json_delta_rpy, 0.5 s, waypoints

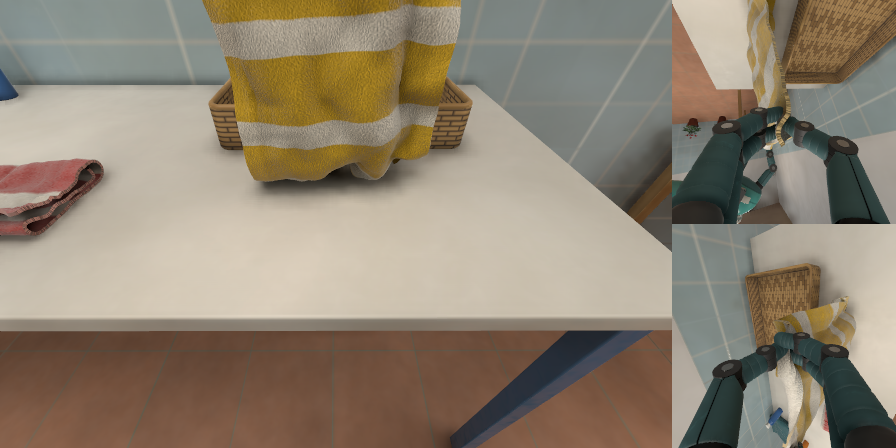R 544 -102 380, 62 -1 -78, -78 0 -62, 0, tips 0 -4 142, 12 -2 141, -12 9 146. L 537 112 379, 30 -66 -69, 95 21 21, 0, tips 0 6 142, 12 -6 145, -12 -8 145. Base. Head 0 42. Camera 192 0 247, 74 0 -67, 0 -100 0

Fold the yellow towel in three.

{"right": {"position": {"x": -36.9, "y": 0.4, "z": -34.5}, "rotation": {"roll": 0.0, "pitch": 6.2, "yaw": 0.1}, "thumb": {"thumb_x": 0.0, "thumb_y": 17.7, "thumb_z": -10.9}, "index": {"index_x": 0.0, "index_y": -6.7, "index_z": -3.4}, "middle": {"middle_x": 0.0, "middle_y": -18.9, "middle_z": -8.7}}, "left": {"position": {"x": -37.3, "y": 0.8, "z": -34.4}, "rotation": {"roll": 0.2, "pitch": 2.2, "yaw": -2.2}, "thumb": {"thumb_x": 0.0, "thumb_y": -18.0, "thumb_z": -10.3}, "index": {"index_x": 0.0, "index_y": 14.7, "index_z": -6.9}, "middle": {"middle_x": 0.0, "middle_y": 15.5, "middle_z": -7.8}}, "base": {"forward": 0.1, "left": -0.2, "turn_left": 0.0}}
